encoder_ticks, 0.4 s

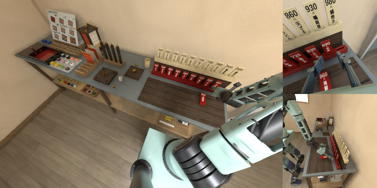R joints 37 44 9 120 -21 -34 0, 600 -229 109, 77 -13 -62, -16 -99 0, 55. Torso joints 397. Base. Camera -17 161 718, 49 20 -85, 38 -92 0
2465,2547,2153,3418,1807,1658,2042,55,397,0,0,2048

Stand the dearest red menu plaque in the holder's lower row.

2371,2468,2120,3363,1935,1966,2061,55,397,0,0,2048
